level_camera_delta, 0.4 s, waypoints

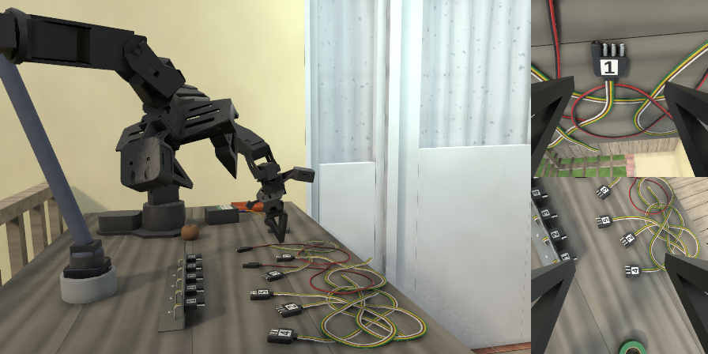R -78 79 563, 33 74 58, 94 -22 -25, 66. L 30 268 954, 25 97 6, -4 -5 100, 66. Camera 332, 0 14 99, 100 2 0

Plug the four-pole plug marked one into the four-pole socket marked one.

L501509497499500501488
